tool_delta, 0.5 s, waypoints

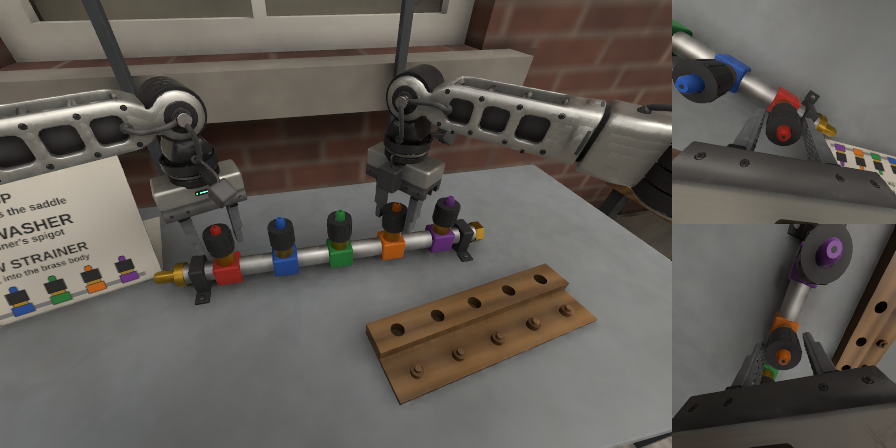R 105 330 405, 0 100 0, 70 0 -71, 52. L -190 330 346, 0 100 0, -86 0 -50, 52. Base. Camera 1252, 0 65 76, 100 0 0

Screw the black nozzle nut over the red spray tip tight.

R500500501500500369501 L500500501500500370501 B500500500
